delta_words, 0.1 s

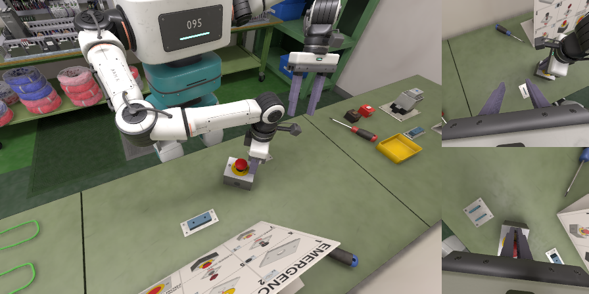R 126 555 382, 0 100 -1, -25 -1 -97, 8. L 263 387 486, -2 92 -38, -98 -10 -19, 58. Base. Camera 638, 2 76 65, 100 -3 0

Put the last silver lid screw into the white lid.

R down 2 open 15 L right 0 B500500500
